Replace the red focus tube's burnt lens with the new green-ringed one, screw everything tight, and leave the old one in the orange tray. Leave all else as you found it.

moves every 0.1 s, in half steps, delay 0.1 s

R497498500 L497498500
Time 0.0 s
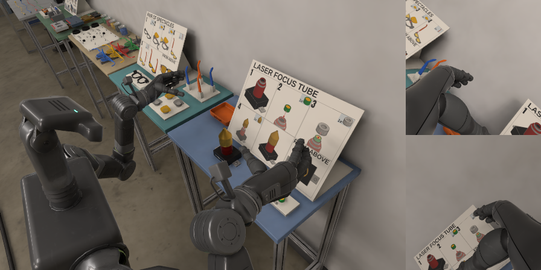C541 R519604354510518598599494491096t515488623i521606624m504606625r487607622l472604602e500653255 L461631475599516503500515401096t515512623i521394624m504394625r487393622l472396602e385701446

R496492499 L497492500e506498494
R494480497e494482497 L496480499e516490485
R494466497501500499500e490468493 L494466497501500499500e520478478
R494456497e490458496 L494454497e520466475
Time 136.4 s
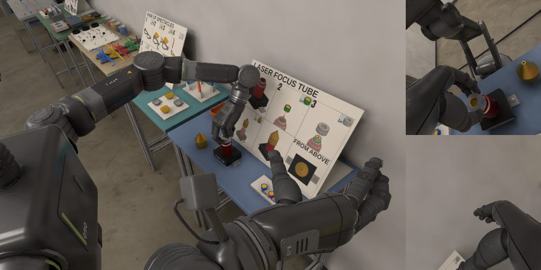C541 R526568310537518591593494463096t515488623i521606624m504606625r487607622l472604602e472615219 L496661430500600500581500559025t515472624i525433625m507431625r490457556l478458551e444599446

L497496500500528500500e514490486
L497498500500526500500
L497496500500526500500
L497496500500528500500
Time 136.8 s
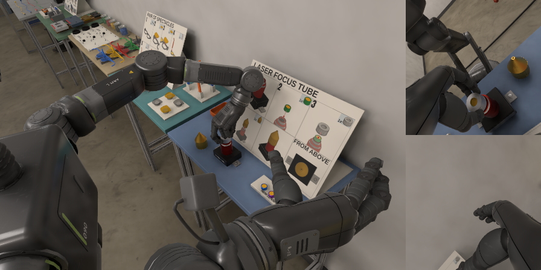C541 R526568310537518591593494463096t515488623i521606624m504606625r487607622l472604602e472615219 L496662430501600500591499541025t515472624i525433625m507432625r490457556l478458551e446598444

L497498500501528501500
L497496500500520500500
L497496500500510500500
hold
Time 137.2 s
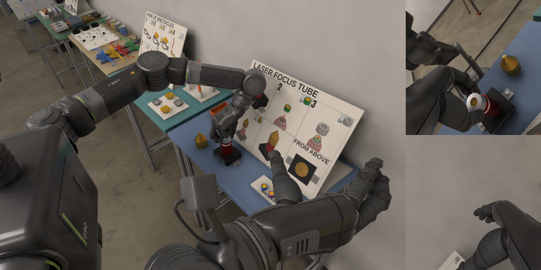C541 R526568310537518591593494463096t515488623i521606624m504606625r487607622l472604602e472615219 L496661430500600500597500525025t515472624i525433625m507432625r490457556l478458551e448598442

hold
Lt504469488m499515494
L497498500500498500500t502484496i498508498m500508498
L497498500500496500500t500501500i500499500m501500500
L497496500500494500500m500499500
L497498500500488500500t500501500i500498500m500498500
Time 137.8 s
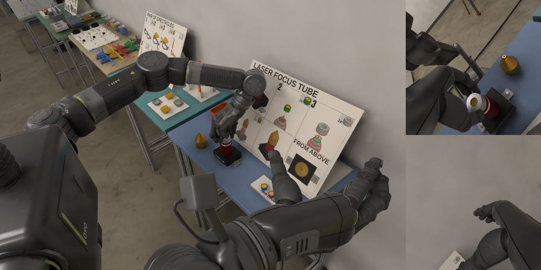C541 R526568310537518591593494463096t515488623i521606624m504606625r487607622l472604602e472615219 L496661430500600500597500526027t515474624i525433625m507431625r490457556l478458551e448598442

L499498501500476500500t501501500i500498500m500498500
L499498501500460500500t501502500i500497500m500497500
L496498501500434500500t501506500i500495500m500495500r500500503l500500502e474500525
L496498501499408499500t500505500i499496500m499497500r500503506l500501504
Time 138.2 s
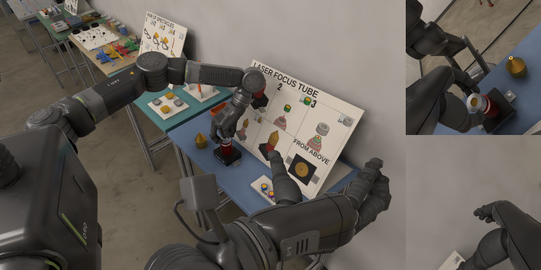C541 R526568310537518591593494463096t515488623i521606624m504606625r487607622l472604602e472615219 L496661430500600500592500538031t515476624i525430625m507429625r490457556l478458551e446599443

L497498503499396499500t500503500i499499500m499500500r500501504l501503504
L497498503500394500500i499500500r500502506l501502505e424500556
L497498500500394500500r500501505l500500503
L497496500499394499500t500499500r500502503l500500503e410492553
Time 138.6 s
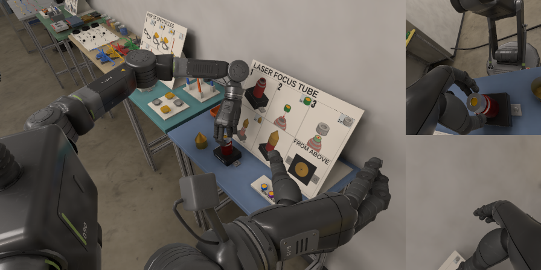C541 R526568310537518591593494464096t515488623i521606624m504606625r487607622l472604602e472615219 L496662430500600501548500588039t515480624i524427625m506426625r490459561l478460555e434599454

L497496500499394499500r500500502
L497496500499396499500
L497498497500402497500l501500501e420484530
L497496497500412497500e439472520
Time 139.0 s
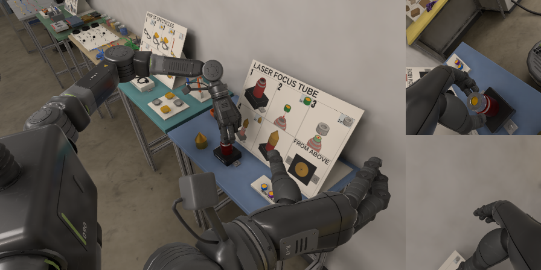C541 R525568310537518591593494464096t515488623i521606624m504606625r487607622l472604602e472615219 L495662430499600501461499592038t515480624i524427625m506427625r490460566l478461559e415598463

L497496497499432499500
L500496497499466499500
hold
hold
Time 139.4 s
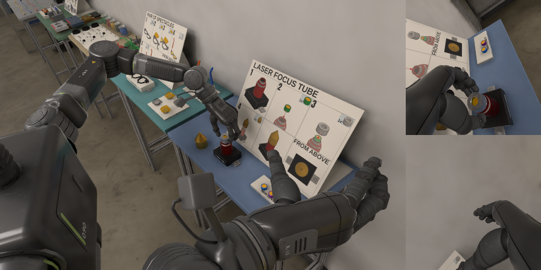C541 R525568310537518591593494463096t515488623i521606624m504606625r487607622l472604602e472615219 L495661430500600500423500564038t515480624i524427625m506427625r490460566l479461559e406593466

hold
L497500500500502500500t500495500i500505500m500504500
hold
L499498499500502500500t500495500i500505500m500504500
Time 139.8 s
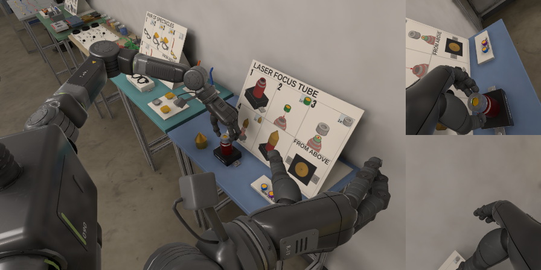C541 R525568310537518591593494463096t515488623i521606624m504606625r487607622l472604602e472615219 L495661430500600500423500564036t515479624i524428625m506427625r490460566l479461559e406594466

L499498499500504500500t500495500i500499500m500504500
L499498499500506500500i500499500m500505500
L499498499501508499500t500495499i500504499m500502499
L499498499500514500500t501484495i499510498m500507497r500500497l500500498
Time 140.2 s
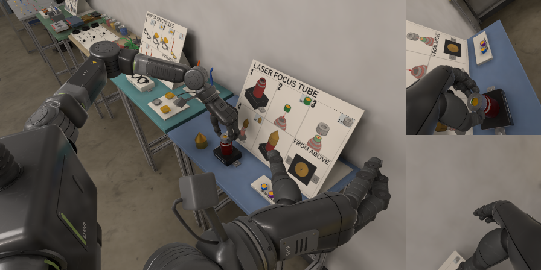C541 R525568310537518591593494463096t515488623i521606624m504606625r487607622l472604602e472615219 L495661430500600500425500566029t515474625i524429626m506431626r490460566l479461559e406594466

L497498500500522500500i499510498
L499498499500526500500t501482494i499510498m500509497r500500497l501500497
L499496499500528500500t502479493i498512497m500510496r500500497e516498496
L499496499500528500500t501476492i498513497m500512496l501499498
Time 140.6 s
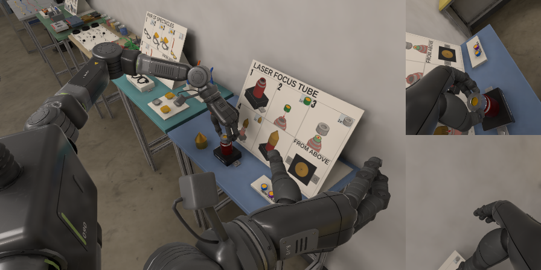C541 R526568310537518591593494463096t515488623i521606624m504606625r487607622l472604602e472615219 L495662430500600500435500576026t516472624i524431625m506432625r490460563l479461557e408595465

L499496499500528500500t500473490i498515496m500513495r500500497l500500498
L496496499500528500500t499469488i498517495m500514495r500500497l500500498
L496496499500528500500t498468487i498518494m500514494l500500498
L494496497500528500500r500499497l500499498
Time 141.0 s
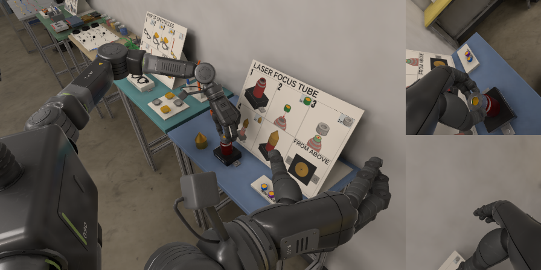C541 R526568310537518591593494463096t515488623i521606624m504606625r487607622l472604602e472615219 L496661430500600500452500588024t520472624i523431625m505433625r490460560l479460554e412596464

L494498497500528500500t495469487l500499498
L494498497500522500500
L496496499500492500500t491469487i499519494r500499499l500499499
hold
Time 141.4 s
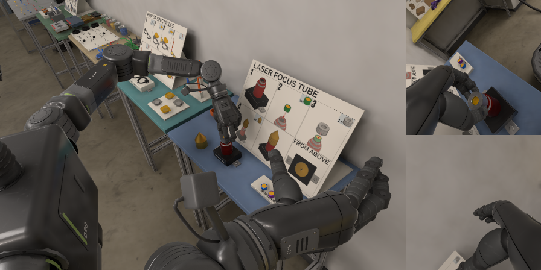C541 R526568310537518591593494463096t515488623i521606624m504606625r487607622l472604602e472615219 L496662430501600500468500595023t524471624i523430625m504435624r490459557l478459552e416597463

Lt489469487r500499499l500499499
hold
hold
Lt495481494i499512497m501508497
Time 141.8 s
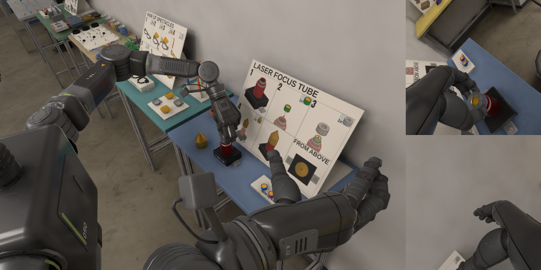C541 R525568310537518591593494463096t515488623i521606624m504606625r487607622l472604602e472615219 L496661430501600500461500592024t522471624i523430625m504434625r490458556l478458551e415597463

Lt499497500i500502500m500501500
Lt500501500i500499500m500499500
Lt499501500i500499500m500498500
Lt499501500i500498500m500498500
Lt499502500i500498500m500498500
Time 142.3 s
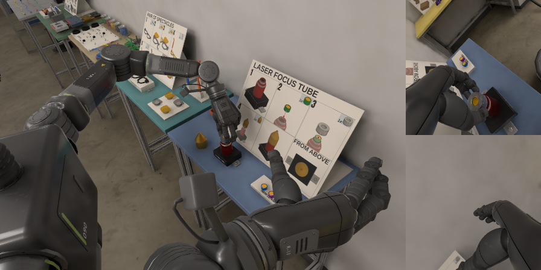C541 R525568310537518591593494463096t515488623i521606624m504606625r487607622l472604602e472615219 L495661430501600500462500592028t522473624i524428626m504431625r490458556l478458551e415597463

Lt497509500i500493500m501493500r500501502l500501501
Lt495515500i500488500m501485500r500501504l501502505
Lt495514500m502487500l500501504
Lt496508500i500495500m502493500r500501506l501501505
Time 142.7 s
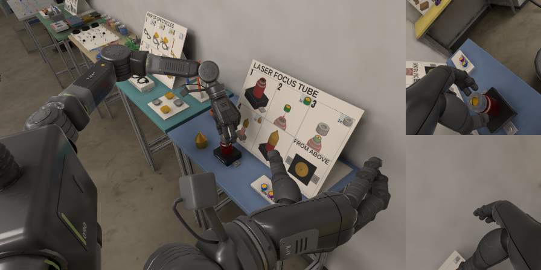C541 R525568310537518591593494463096t515488623i521606624m504606625r487607622l472604602e472615219 L495661430501600500462500592049t519484625i524419626m505421625r490459559l478460554e415597463

Ll500501504
Li500501500r500500504
Lt499500500r500500502l500501502
Lr500500502
hold
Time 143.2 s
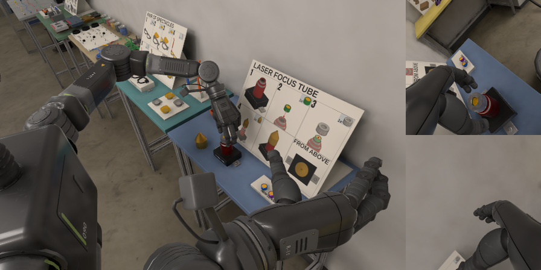C541 R525568310537518591593494463096t515488623i521606624m504606625r487607622l472604602e472615219 L495661430501600500462500592057t515489625i524417626m506417625r490460565l478461559e415597463

hold
L500494500
L500488500
L496480501500494500500
L489468505501484501500
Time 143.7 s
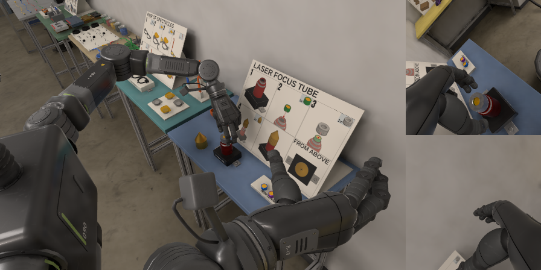C541 R526568310537518591593494463096t515488623i521606624m504606625r487607622l472604602e472615219 L496660430501600500462500592057t515489625i524417626m506417625r490460566l478461559e415597463

L476464515501472501500
L454474533500454500500
L434490550500440500500
L420504561500432500500
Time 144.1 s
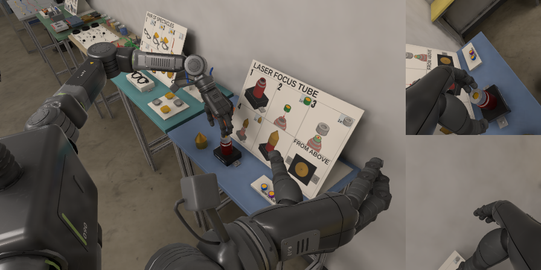C541 R526568310537518591593494464096t515488623i521606624m504606625r487607622l472604602e472615219 L489654435500600501438499578057t515489625i524417626m506417625r490460566l478461559e404595466

L420518558499432501500
L435532545499434501500
L457538530500442500500
L480536514500458500500
